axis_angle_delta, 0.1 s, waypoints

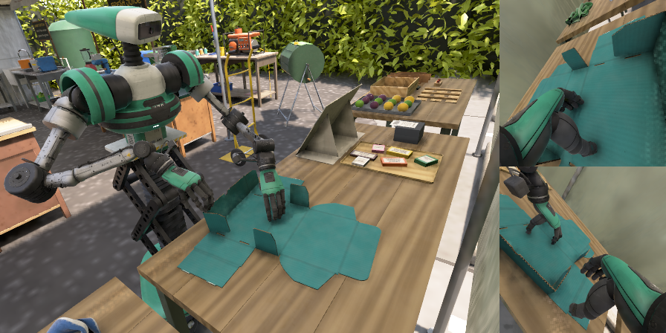R 443 -163 132, 16 1 -99, 93 33 15, 64, tips 15 8 124, 21 87 125, 4 86 125, -13 87 122, -27 86 110. L 547 50 16, 1 -1 -100, -71 70 -1, 81, tips 12 1 124, 21 -95 126, 3 -95 125, -12 -97 122, -27 -96 107. Base. Camera 1037 -611 618, -57 68 -46, 79 60 -9

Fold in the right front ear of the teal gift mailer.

right position: 2.5 -1.0 -0.4; rotation: -0.05 -0.14 0.99 8.6; gripper: 6.8; thumb: 0.0 -0.3 0.0; index: 0.0 0.2 0.0; middle: 0.0 0.3 0.0; ring: 0.0 0.3 0.0; little: 0.0 0.4 -0.2
left position: -0.3 0.1 -1.1; rotation: 0.08 1.00 0.05 0.7; gripper: 8.1; thumb: 0.2 -0.1 0.1; index: 0.0 0.0 0.0; middle: 0.0 0.0 0.1; ring: 0.0 0.0 0.0; little: 0.0 -0.2 -0.1
base: 0.0 0.0 0.0
